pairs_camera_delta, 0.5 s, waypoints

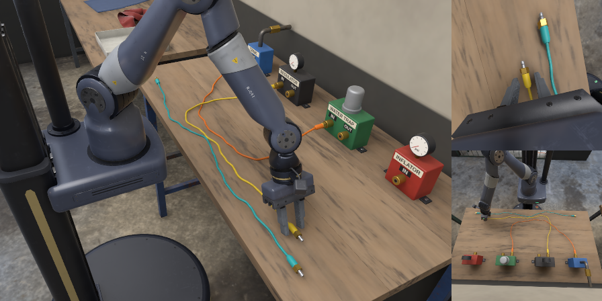R 154 174 857, 16 93 33, -88 29 -39, 33. Base. Camera 673, 2 -79 -61

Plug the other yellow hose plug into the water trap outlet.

position x=-1 y=+2 z=+1 rotation rx=+0.1 ry=+0.0 rz=+0.0 grip=-33 | base forward=+0 left=+0 turn_left=+0.0
